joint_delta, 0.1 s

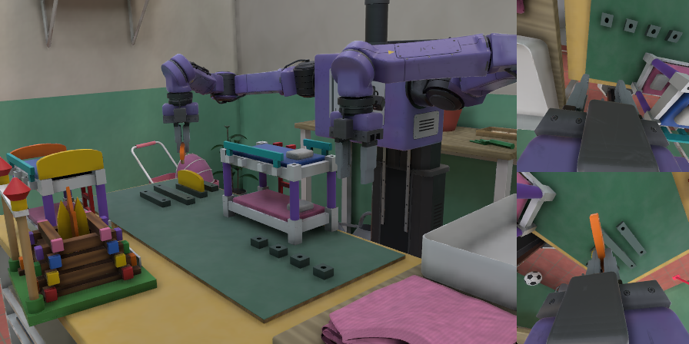R joints 80 58 109 101 -48 -127 28, 514 -288 176, 1 -1 -100, 85 -53 1, 10. L joints 130 66 56 118 -42 -104 80, 439 280 191, 0 0 -100, 2 -100 0, 50. Torso joints 682. Base. Camera 1152 918 440, -58 -78 -25, -80 60 -3

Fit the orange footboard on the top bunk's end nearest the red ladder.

R608469434577596481862490 L500501499500499502499500 B500500500
